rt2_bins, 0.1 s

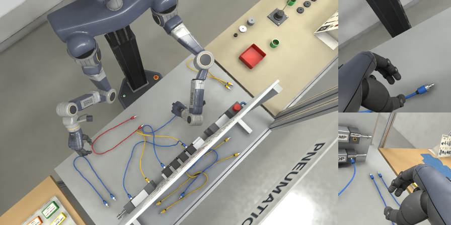R 414 -456 1100, 32 8 -94, 77 -60 21, 27, tips 15 26 124, 24 68 126, 6 68 125, -10 41 66, -22 39 60. L 457 85 928, -7 12 -99, 96 29 -3, 27, tips 15 -26 124, 24 -67 125, 6 -68 125, -10 -40 66, -21 -39 60. Base. Camera 696 -152 2173, -20 13 -97, 53 85 0

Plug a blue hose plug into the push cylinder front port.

0 128 128 128 128 128 128 184 128 128 128 128 128 128 128 128 128 128 128 128 128 128 128 127 132 123 127 127 126 184 128 128 128 128 128 128 128 128 128 128 128 128 128 128 128 128 128 128
